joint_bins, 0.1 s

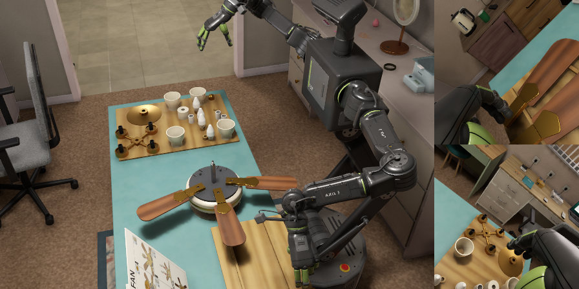R joints 119 65 -78 115 -91 96 -130, 406 -273 433, 0 0 -100, 100 0 0, 96, tips 15 -12 123, 21 106 124, 4 106 125, -13 107 122, -28 104 102. L joints 98 84 -115 97 52 -84 103, 368 596 117, -7 1 -100, -9 -100 0, 50, tips 15 -14 124, 23 -79 125, 7 -80 126, -9 -40 66, -21 -39 59. Torso joints 459. Base. Camera 722 1291 1220, -15 -76 -63, -98 22 -4

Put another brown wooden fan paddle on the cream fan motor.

128 128 128 128 128 128 128 255 128 128 128 128 128 128 128 128 128 128 128 128 128 128 128 123 126 126 125 128 133 132 134 128 128 128 128 128 128 128 128 128 128 128 128 128 128 128 128 128 128 128
